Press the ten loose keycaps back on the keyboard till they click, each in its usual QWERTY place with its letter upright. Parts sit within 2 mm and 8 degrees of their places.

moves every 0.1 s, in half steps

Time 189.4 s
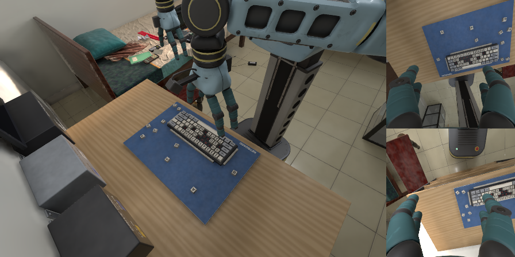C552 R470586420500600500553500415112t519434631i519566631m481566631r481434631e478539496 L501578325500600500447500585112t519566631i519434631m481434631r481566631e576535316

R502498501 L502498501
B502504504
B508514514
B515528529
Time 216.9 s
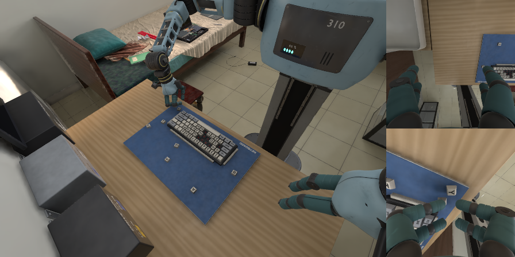C552 R468644401525596491531501595014t519485609i519515609m481515609r481485609e488560468 L543578263500600500427500568112t519566631i519434631m481434631r481566631e618536276

hold
hold
R503500500
hold
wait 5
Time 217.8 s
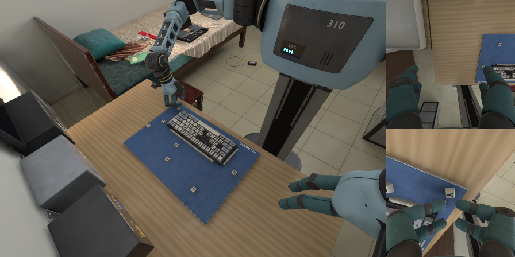C552 R468645402525597492531500595014t519485609i519515609m481515609r481485609e488560468 L543578263500600500427500568112t519566631i519434631m481434631r481566631e618536276

R502508499t500501500i500498499m500498499r500502499
R502516499t500503498i500496497m500495497r500505497
R502520499t500501499i500499499m500498499r500502499
R502518499t500502499i500497499m500497498r500503498
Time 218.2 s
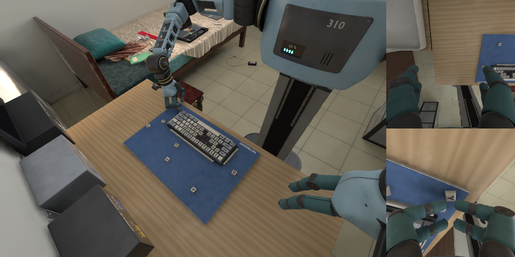C552 R468647401525597492531500595010t519487608i519513607m481512608r481488608e487560467 L543578263500600500427500568112t519566631i519434631m481434631r481566631e618536276

Rt500500501i500501501m500501501r500499501
hold
Ri500501502
Rt500504501i500496501m500496501r500504501
hold
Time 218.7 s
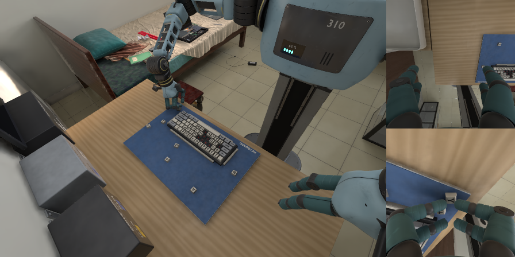C552 R468648401525597492531500595009t519488609i519513609m481512609r481488609e487560466 L543578263500600500427500568112t519566631i519434631m481434631r481566631e618536276

Rt500505500i500495500m500495500r500505500
Rt500501500i500499500m500495500r500505500
Rt500500499i500500499m500495500r500505500
Rt500502498i500497498m500499499r500501499
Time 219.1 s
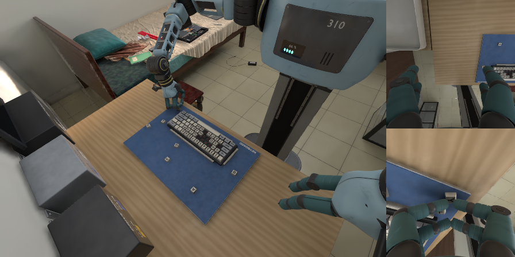C552 R468648401524597492531500595005t519490610i519511609m481507610r481494610e487560466 L543578263500600500427500568112t519566631i519434631m481434631r481566631e618536276

Rt500504497i500494496m500497497r500503497
Rt500505497i500493496m500496495r500504495
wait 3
R503496500
R503490500
